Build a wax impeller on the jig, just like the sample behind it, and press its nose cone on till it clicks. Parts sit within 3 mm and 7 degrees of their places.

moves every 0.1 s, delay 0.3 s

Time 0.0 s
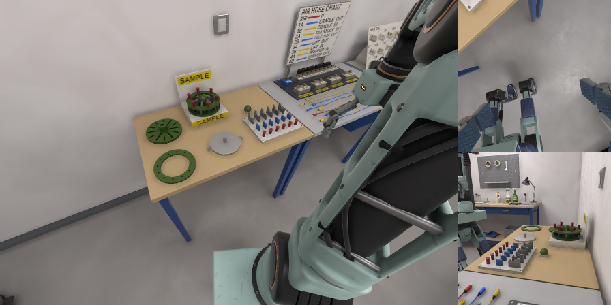C550 R589591343500600500600500506138e538501274

hold
B504499505
B514496517
B528493533
B541491547
B551489558
B556488565
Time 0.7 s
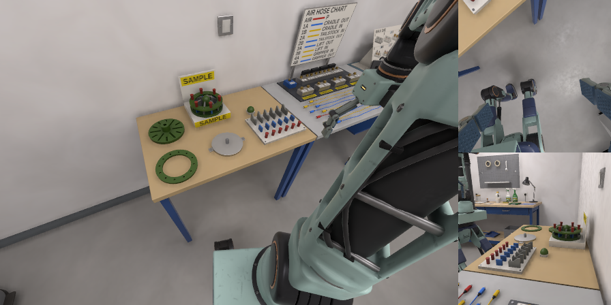C550 R589591343500600501600500506138e538501273

B559488568
B558488567
B552489561
B542491550
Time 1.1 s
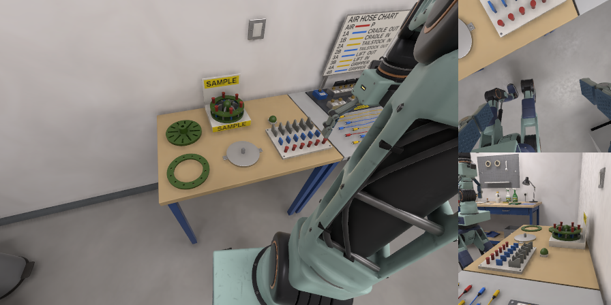C550 R589591343500600500600500506138e537501271

B530493535
B516496519
hold
hold
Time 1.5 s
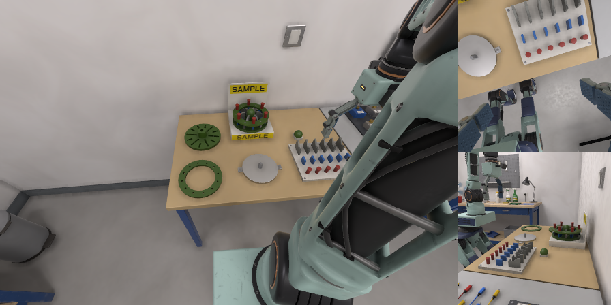C550 R589591343500600500600500506138e538501272

hold
hold
hold
hold
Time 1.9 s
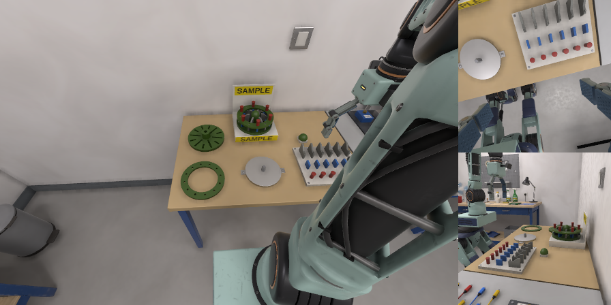C550 R589591343500600500600500506138e538501274

R490504509500500500460
R478508519500501500460
R466512528500502500460
R458515532500502500460
R453516533500502500460
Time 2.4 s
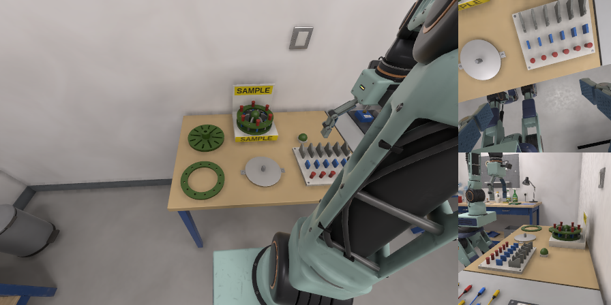C550 R587591345500600501600500506136e537501275

R451516533500502500470
R451516531501502500500
R449517530501502500500
R448516529501503501500
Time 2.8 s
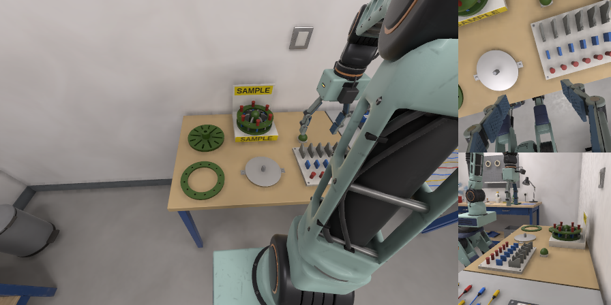C550 R570597358500600500600500503083e536502281

R448516530501503501500
R450516528501503500500
R448517528501502500500
R449517528501502501500
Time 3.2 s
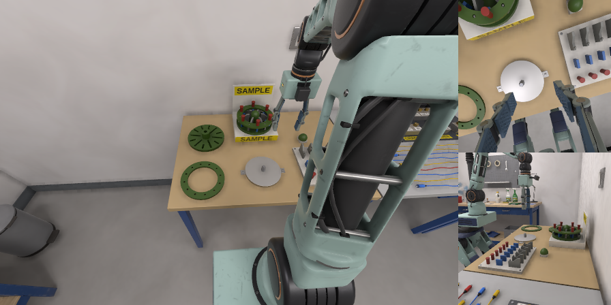C550 R548605371501600500600499499068e531505290

R449518528501503501500
R450518527501503500500
R448519527500502500500
R449520528501502501500
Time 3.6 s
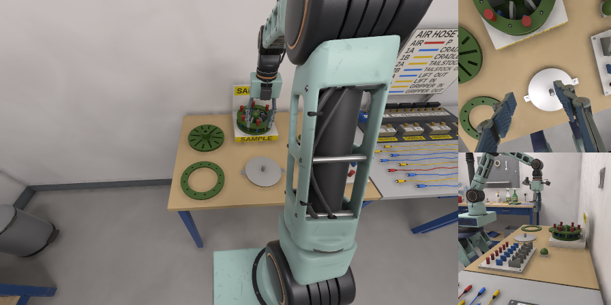C550 R526612384500600500600500495068e525510301

R451521528501503501500
R451522527
R451524527501502500500
R453526527501502500500
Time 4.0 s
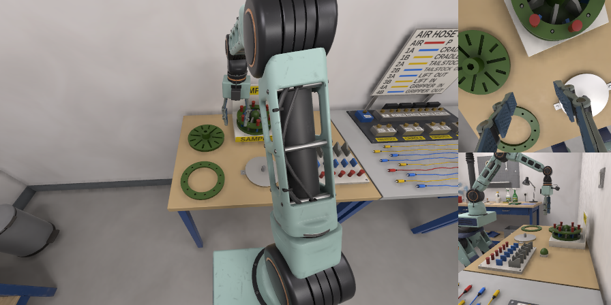C550 R504620396500600500600500491068e516520314

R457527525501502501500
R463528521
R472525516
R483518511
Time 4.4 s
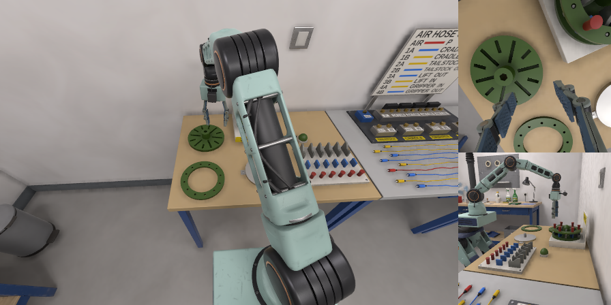C550 R483630407501600500599499487068e505535326

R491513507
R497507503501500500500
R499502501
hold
